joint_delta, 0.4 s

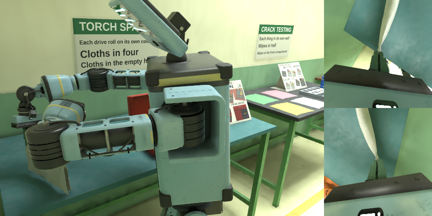R joints 95 14 -98 44 -73 78 -115, 606 -134 151, -3 21 -98, 60 79 15, 3. L joints 92 15 -94 103 -111 86 52, 420 2 149, 25 0 -97, -59 -79 -15, 2. Torso joints 517. Base. Camera 97 871 665, -5 -94 -32, -100 4 4

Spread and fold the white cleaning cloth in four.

R464530503532488441488501 L472476465482451487514501 B500500500
